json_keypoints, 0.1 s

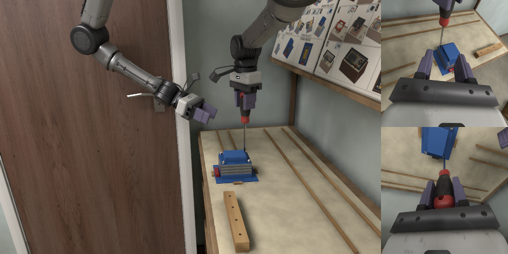R 345 150 234, 0 0 -100, -32 95 0, 33. L 243 215 186, 75 -55 -36, -59 -81 0, 45. Base. Camera 70 -701 489, 11 93 -34, 99 -14 -5
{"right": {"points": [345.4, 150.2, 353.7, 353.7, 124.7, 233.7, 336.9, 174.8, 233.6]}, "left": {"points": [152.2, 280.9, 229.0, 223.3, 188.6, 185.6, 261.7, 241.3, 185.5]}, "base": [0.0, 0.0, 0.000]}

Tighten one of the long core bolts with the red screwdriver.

{"right": {"points": [345.2, 148.9, 352.6, 351.5, 141.9, 232.6, 338.3, 157.0, 232.7]}, "left": {"points": [151.8, 280.9, 229.1, 223.0, 188.7, 185.6, 261.4, 241.4, 185.5]}, "base": [0.0, 0.1, 0.000]}
